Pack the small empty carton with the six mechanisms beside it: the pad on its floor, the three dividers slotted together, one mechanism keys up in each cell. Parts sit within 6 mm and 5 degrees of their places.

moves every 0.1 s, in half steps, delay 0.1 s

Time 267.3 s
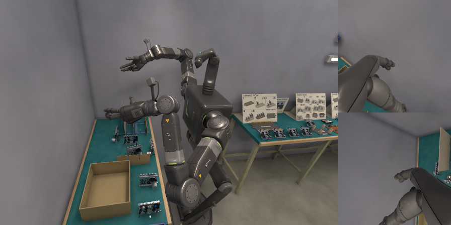C530 R435574515428501431459579544096t515488623i523606624m506606625r490540566l479539560e536569588 L455585404438520576571471565096t515512623i523394624m506394625r490460566l479461560e522632342

R494508475416492467500e488534519
R489498481409496467500e486538517
R483490492406498467500e485540516
R475484506402502466500e485542516
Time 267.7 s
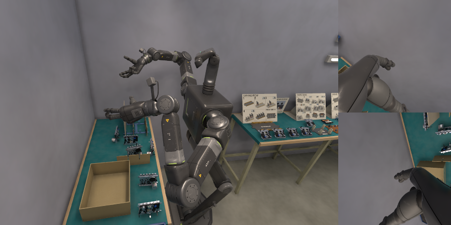C530 R434574511428476435479597488096t515488623i523606624m506606625r490540566l479539560e534576591 L455585404438520576571471565096t515512623i523394624m506394625r490460566l479461560e522632342

R467480520400508465500e483542515
R456484537400514462500e484542513
R449492552399518461500e483546512
R441504565400522459500e484542510
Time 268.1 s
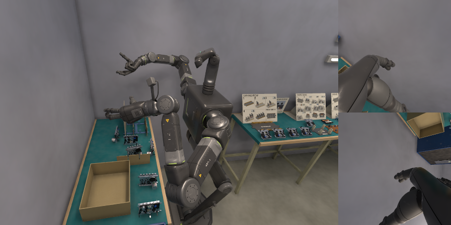C530 R426570518416460464498569428096t515488623i523606624m506606625r490540566l479539560e530584594 L455585404438520576571471565096t515512623i523394624m506394625r490460566l479461560e522632342

R436520577401526458500
R436540584405530453500
R438560588406532451500
R441580588410536449500e483540505
